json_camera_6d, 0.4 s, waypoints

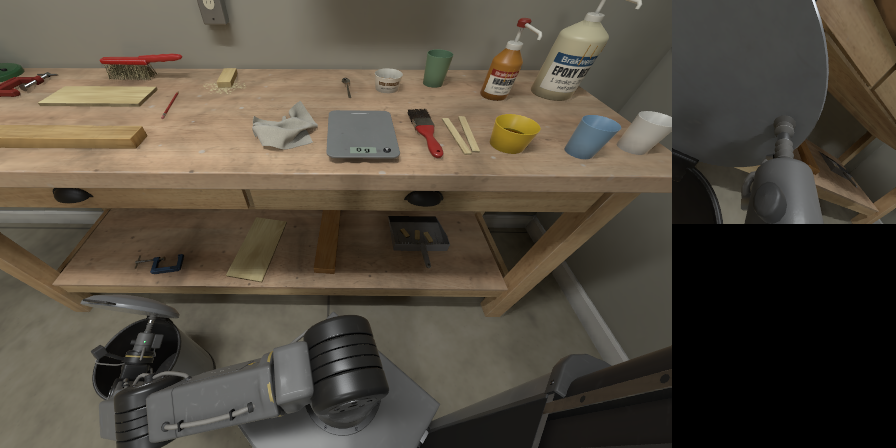R -526 259 778, 4 -89 46, 58 -35 -74, 0. Base. Camera 1254, 0 -66 -75
{"arm": {"position": [-0.526, 0.259, 0.778], "rotation": [-0.816, -0.293, -0.498, 0.576, -0.352, -0.738], "gripper": 0.000}, "base": [0.000, 0.000, 0.000]}

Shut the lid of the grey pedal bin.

{"arm": {"position": [-0.528, 0.289, 0.768], "rotation": [-0.819, -0.199, -0.538, 0.573, -0.258, -0.778], "gripper": 0.000}, "base": [0.000, 0.000, 0.001]}
